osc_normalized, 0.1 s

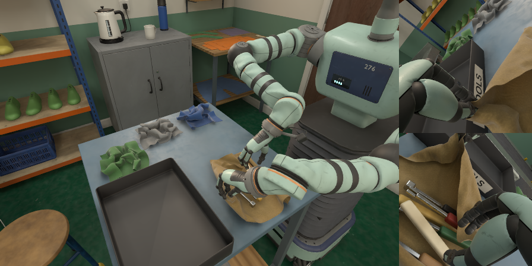R 529 -9 70, 0 0 -100, 98 -20 0, 34, tips 13 16 104, 18 62 105, 3 62 105. L 684 57 97, 7 -16 -98, -42 89 -18, 0, tips 11 -34 105, 18 -39 104, 4 -40 106. Base. Camera 935 335 576, -41 -68 -60, -85 52 -1

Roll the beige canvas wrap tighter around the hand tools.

[0.006, -0.006, -0.005, -0.007, -0.041, 0.007, 0.15, 0.000, 0.000, 0.000, 0.000, 0.000, 0.000, 0.000, 0.000, 0.000, 0.000, 0.000, 0.000, 0.000, 0.000, 0.000, 1.00, 0.000, 0.000, 0.000, 0.000, 0.000, 0.000, 0.000, 0.000, 0.000, 0.000, 0.000, 0.000]
